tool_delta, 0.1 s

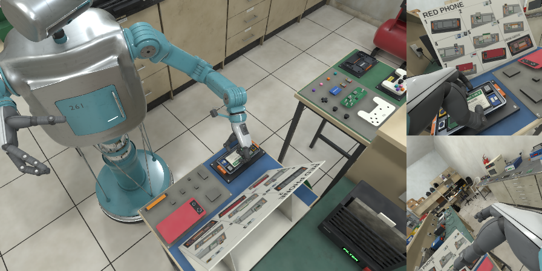R -344 502 349, 97 23 -9, -13 19 -97, 96, tips 15 -12 123, 21 106 124, 4 106 125. L 92 895 547, -30 91 -29, -64 4 76, 28, tips 16 -17 107, 16 -76 108, 7 -44 74. Base. Camera 930, -2 81 59, 100 2 0

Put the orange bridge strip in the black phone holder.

R500500500 L530507514500495501486t501489499i501511500m500500500
